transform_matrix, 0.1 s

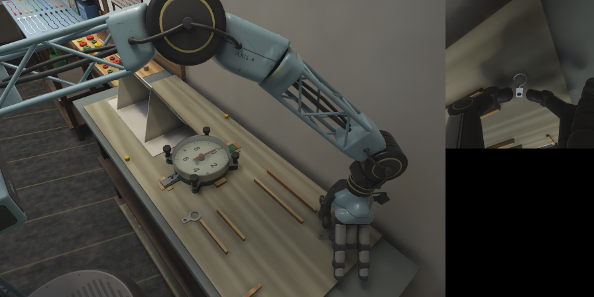R 751 -447 30, -16 3 -99, -54 -84 6, 23, tips 0 -24 158, 30 125 157, 0 22 160, -30 122 160. Camera 268 -573 722, 46 56 -69, 78 -63 1
matrix: 0.827 -0.540 -0.156 0.751 -0.543 -0.839 0.025 -0.447 -0.144 0.064 -0.987 0.030; gripper: 0.023; thumb: 0.000 -0.024 0.158; index: 0.030 0.125 0.157; middle: 0.000 0.022 0.160; ring: -0.030 0.122 0.160

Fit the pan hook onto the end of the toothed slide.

matrix: 0.832 -0.533 -0.156 0.750 -0.536 -0.844 0.024 -0.448 -0.144 0.064 -0.987 0.025; ring: -0.030 0.125 0.156
